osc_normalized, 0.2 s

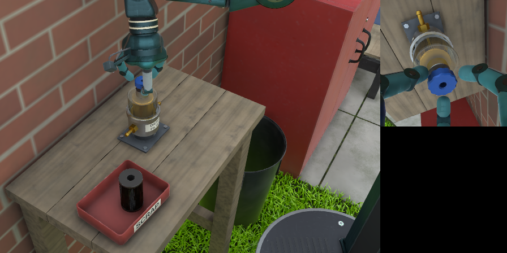R 630 -80 998, 6 -26 -96, 21 -94 27, 43, tips 0 -30 152, 26 15 152, -26 15 153. Camera 578 771 1676, -6 -72 -70, -100 3 5

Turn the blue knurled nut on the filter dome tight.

[0.002, -0.004, 0.000, 0.000, 0.010, 0.714, 0.40, 0.000, -0.006, 0.000, 0.000, 0.000, 0.000, 0.000, 0.000, 0.000]
